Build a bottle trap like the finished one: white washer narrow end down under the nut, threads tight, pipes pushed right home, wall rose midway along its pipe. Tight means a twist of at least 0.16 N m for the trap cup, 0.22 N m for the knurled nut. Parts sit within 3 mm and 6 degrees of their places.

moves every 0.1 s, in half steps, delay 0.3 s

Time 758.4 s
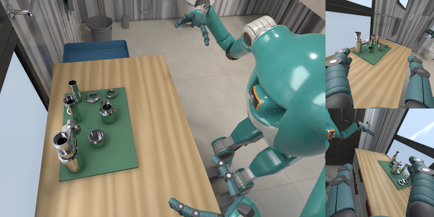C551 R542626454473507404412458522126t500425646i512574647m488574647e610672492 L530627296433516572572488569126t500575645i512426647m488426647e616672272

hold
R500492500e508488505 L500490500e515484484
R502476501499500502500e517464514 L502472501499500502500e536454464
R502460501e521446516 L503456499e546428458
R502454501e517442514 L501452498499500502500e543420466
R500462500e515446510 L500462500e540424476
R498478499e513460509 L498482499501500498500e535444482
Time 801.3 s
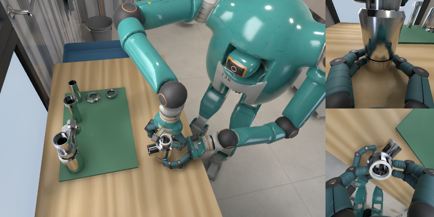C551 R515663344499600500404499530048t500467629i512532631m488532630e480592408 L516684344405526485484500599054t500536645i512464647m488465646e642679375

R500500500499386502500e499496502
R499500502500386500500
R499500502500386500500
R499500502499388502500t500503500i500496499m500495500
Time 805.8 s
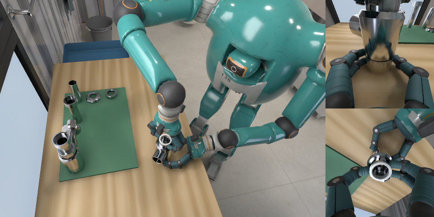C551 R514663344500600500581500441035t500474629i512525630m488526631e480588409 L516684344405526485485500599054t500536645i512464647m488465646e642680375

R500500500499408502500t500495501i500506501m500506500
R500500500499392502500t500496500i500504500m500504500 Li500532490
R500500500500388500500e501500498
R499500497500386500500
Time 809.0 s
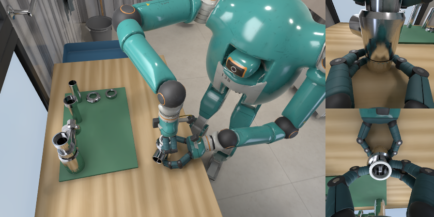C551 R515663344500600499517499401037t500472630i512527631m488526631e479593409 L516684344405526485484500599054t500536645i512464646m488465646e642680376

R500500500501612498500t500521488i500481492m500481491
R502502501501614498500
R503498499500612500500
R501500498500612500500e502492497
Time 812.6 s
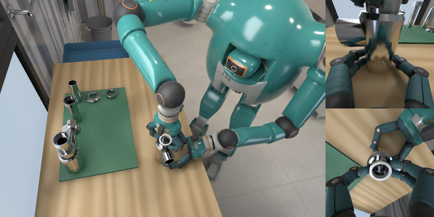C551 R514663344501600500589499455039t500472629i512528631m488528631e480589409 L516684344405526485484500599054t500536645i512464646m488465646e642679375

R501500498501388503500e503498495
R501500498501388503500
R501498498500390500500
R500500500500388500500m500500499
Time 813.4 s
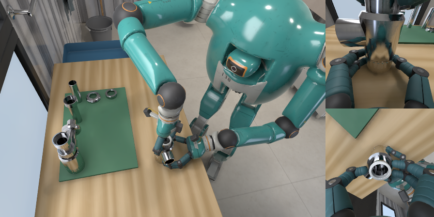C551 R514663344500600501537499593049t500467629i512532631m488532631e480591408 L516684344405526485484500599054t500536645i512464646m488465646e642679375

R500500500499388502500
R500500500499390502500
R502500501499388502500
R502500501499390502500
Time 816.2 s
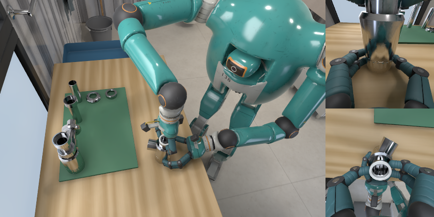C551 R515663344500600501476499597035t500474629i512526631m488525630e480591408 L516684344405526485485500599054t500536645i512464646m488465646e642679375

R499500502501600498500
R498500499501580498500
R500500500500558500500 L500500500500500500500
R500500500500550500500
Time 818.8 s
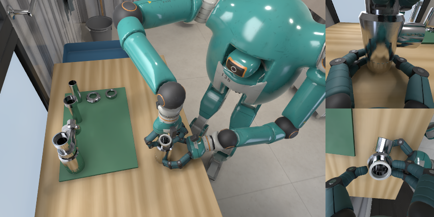C551 R514663344500600500592500540048t500467630i512532631m488532631e480590409 L516684344405526485485500599054t500536645i512464646m488465646e642680375

R500460500
R502470501
R502484501
hold
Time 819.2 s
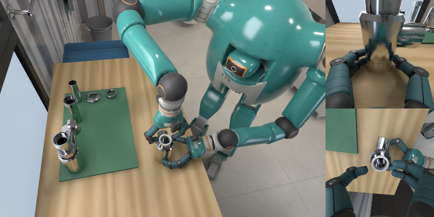C551 R514654344500600500592500540048t500467630i512532631m488532631e480586409 L516684344405526485485500599054t500536645i512464646m488465646e642680375

hold
hold
Rt500495505i500505505m500505505
Rt500483514i500518514m500518514
Rt500470515i500532515m500532515
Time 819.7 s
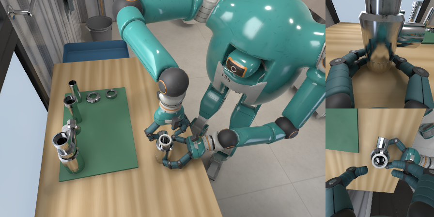C551 R514652344500600500592500540048t500467630i512532631m488532631e480585410 L516684344405526485485500599054t500536645i512464646m488465646e642680375

Rt500470510i500534509m500533509
Rt500476502
Rm500510500
Rt500494499m500503500
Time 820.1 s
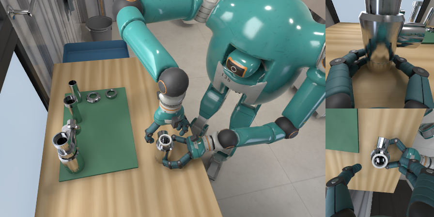C551 R514652344500600500592500540098t500443645i512558646m488559646e480585410 L516684344405526485485500599054t500536645i512464646m488465646e642680375

hold
R499500502500498500500t500505500i500495500m500496500
R493504507500492500500t500513500i500488500m500488500
R484508518500484500500t500512500i500488500m500489500e489496521
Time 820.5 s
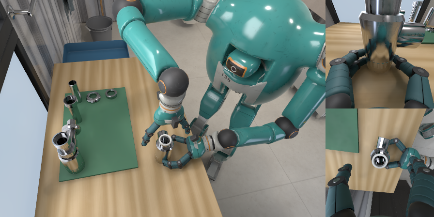C551 R514652344500600500592500540126t500425645i512574646m488574647e480585410 L516684344405526485485500599054t500536645i512464646m488465646e642680375

R470512538500472500500t500509500i500489500m500490500
R459516552500458500500t500507500i500489500m500490500
R451524564500450500500i500489500m500490500
R447522566500446500500t500505500i500489500m500490500
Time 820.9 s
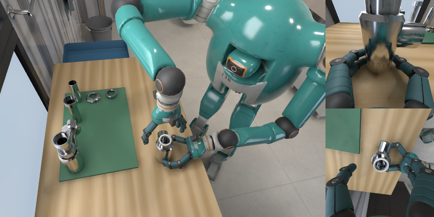C551 R512653347500600500588500548108t500437646i512561647m488562647e479585412 L516684344405526485485500599054t500536645i512464646m488465646e642679375

R446524568500446500500t500506500i500489500m500490500
R446524568500446500500t500507500i500489500m500489500
R446524568499444502500t500508500i500495500m500490500
R446522568499444502500t500509500i500496500m500496500
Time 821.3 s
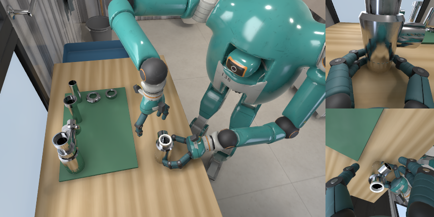C551 R500658363500600500559499580085t500445646i512547647m488549647e470586430 L516684344405526485485500599054t500536645i512464646m488465646e642679375

R445522569500444500500t500509500m500497500e490492577
R446524568500444500500t500500499i500497500m500497500e496490569
R446524568501446503500t500511499i500487498m500486498
R446524568501446503500t500501500i500499500m500499500
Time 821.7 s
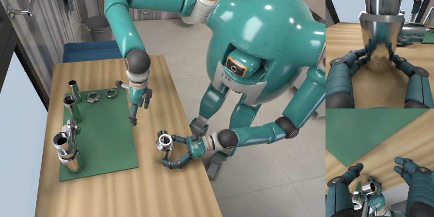C551 R488664378501600500521500598068t500456646i512540647m488541647e467586447 L516684344405526485485500599054t500536645i512464646m488465646e642679375

R446522568500444500500t500515498i500492499m500492499
R446522568500444500500t500499500i500506500m500506500
R446522568499444502500i500505500
R446524568501444503500
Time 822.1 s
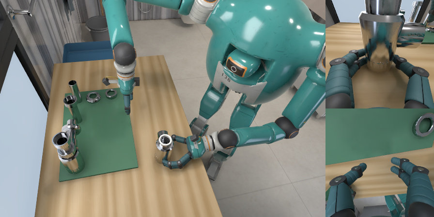C551 R477668391500600500485500599057t500461645i512534646m488534647e467585458 L516684344405526485485500599054t500536645i512464646m488465646e642679375

R446524568501446503500
R449522564502448501500
R458518554502456501500
R468512539500468500500
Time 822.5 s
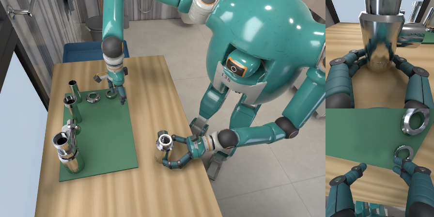C551 R466673406500600500446500584061t500461645i512538646m488538646e469583472 L516684344405526485485500599054t500536645i512464646m488465646e642679375

R479508525500478500500
R486506517500486500500
hold
R499500502499498502500
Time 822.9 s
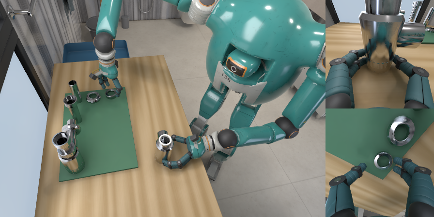C551 R457677417500600500423500564062t500460645i512538646m488539646e472582480 L516684344405526485485500599054t500536645i512464646m488465646e642679375

hold
hold
hold
R499514497
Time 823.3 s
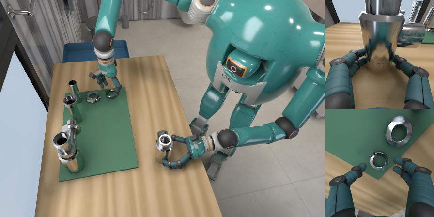C551 R456677418500600500421500561062t500460645i512539646m488539646e472581480 L516684344405526485485500599054t500536645i512464646m488465646e642679375

R501528496t500504500i500496500m500496500
R501532496t500505500i500495500m500495500
R501524498t500505500i500495500m500495500
R500512500t500505500i500495500m500495500
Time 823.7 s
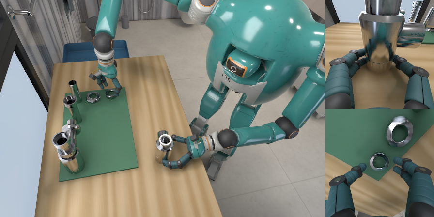C551 R456679417500600500421500561061t500460645i512538646m488539646e472582480 L516684344405526485485500599054t500536645i512464646m488465646e642679375

R500504500t500505500i500495500m500495500
Rt500505500i500495500m500495500
Rt500505500i500495500m500495500
Rt500501500i500500501m500499500
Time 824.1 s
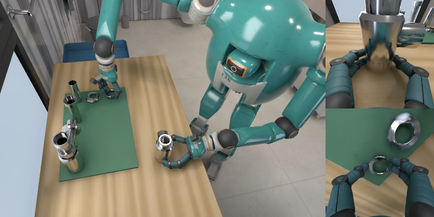C551 R456684417500600500421500561049t500466645i512533646m488533646e470584478 L516684344405526485485500599054t500536645i512464646m488465646e642679375

R500498500t500514496i500490498m500490498
R500488500t500528490i500479494m500479494
R500476500t500537483i500471490m500471490
R502458501t500535484m500471490
R503438499t500535484i500471489m500469489
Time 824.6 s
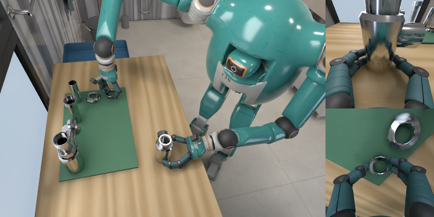C551 R456683417500600500421500561043t500470645i512529647m488531647e470584478 L516684344405526485485500599054t500536645i512464646m488465646e642679375

R502416497
R504406493501500498500
R519406479
R536416459
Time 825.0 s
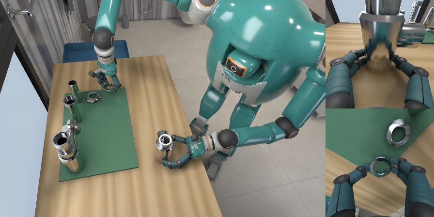C551 R457670417499600499421500561041t500472644i512529646m488531646e473579482 L516684344405526485485500599054t500536645i512464646m488465646e642679375

R554444442
R566468428e480506446
R570488422e476510430
R572496418e477512421
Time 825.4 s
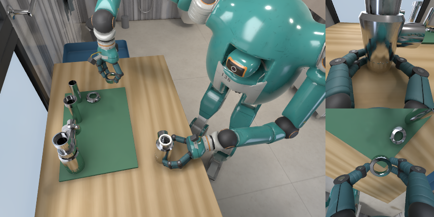C551 R462653410500600500421500561041t500472644i512528646m488531646e474577483 L516684344405526485485500599054t500536645i512464646m488465646e642679375

R574502419e480516413
R574500419499500497500e486514412
R571500420e493512405
R571500420
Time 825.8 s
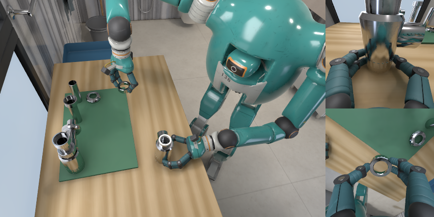C551 R477651394499600500421499561041t500472644i512528646m488531646e469579469 L516684344405526485485500599054t500536645i512464646m488465646e642679375

R573500421
R573500421
R573502421
R570500422
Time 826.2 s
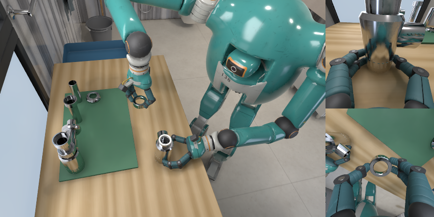C551 R493651376500600500421500561041t500472644i512528646m488531646e467582448 L516684344405526485485500599054t500536645i512464646m488465646e642680375

R565498430e531500415
R556500439
R542500453
R530502469
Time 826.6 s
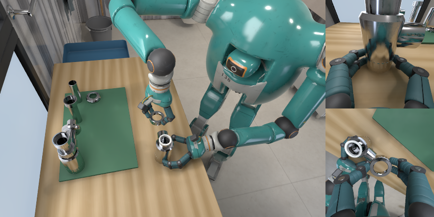C551 R510651357500600500421500561041t500472644i512528646m488531646e473585422 L516684344405526485485500599054t500536645i512464646m488465646e642679375

R519498479
R513498487
R507500493
hold
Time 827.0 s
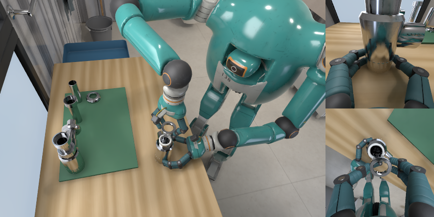C551 R517651350500600500421500561041t500472644i512528646m488531646e477585413 L516684344405526485485500599054t500536645i512464646m488465646e642679375

hold
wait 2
R492502490502500501500
R484506480502500504500
R482514476
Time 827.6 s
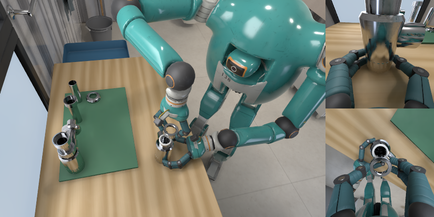C551 R518651348500600500421500561041t500472644i512528646m488531646e479585411 L516684344405526485485500599054t500536645i512464646m488465646e642679375

R483522479501500503500
R490524486
R498520496
R500516500
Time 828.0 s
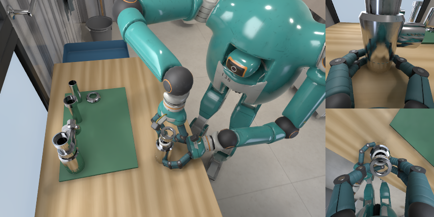C551 R516652345499600501421498561041t500472644i512528646m488531646e480586409 L516684344405526485485500599054t500536645i512464646m488465646e642679375

R500512500
R500506500
hold
R499506502
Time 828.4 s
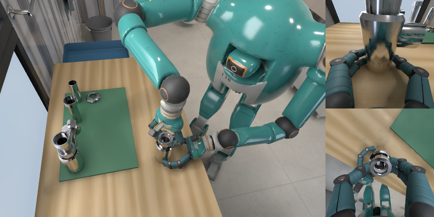C551 R514657343498600501421498561041t500472644i512528646m488531646e481589408 L516684344405526485485500599054t500536645i512464646m488465646e642679375

hold
R499506502500506500500
R497506501500542500500
R497504501500582500500
R497504501501600498500
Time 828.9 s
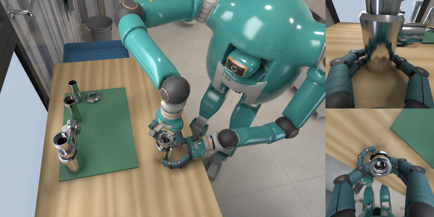C551 R514657343498600501421498562041t500472644i512528646m488531646e481589408 L516684344405526485485500599054t500536645i512464646m488465646e642679375

R497504501501606498500e500494500
R497504501501604498500t500534486m500468489
R497504501500604500500
R497504501500606500500
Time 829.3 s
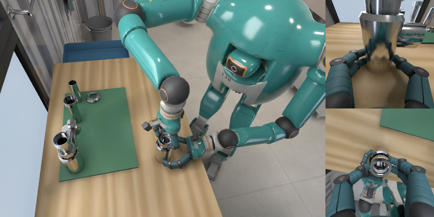C551 R514657343498600502460497592041t500472644i512528646m488531646e481589408 L516684344405526485485500599054t500536645i512464646m488465646e642679375

R496504502498604499500
R496504502498604499500
R499502502501606498500e497490508
R499502502501604498500
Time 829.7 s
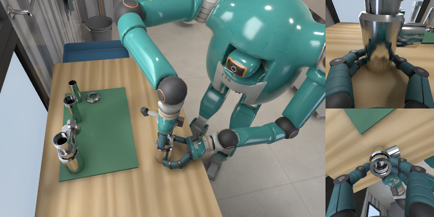C551 R514657344500600503545498589041t500472644i512528646m488531646e480588408 L516684344405526485485500599054t500536645i512464646m488465646e642680375

R499502502500604500500
R499502502500606500500
R500502500500604500500
R500502500499602497500
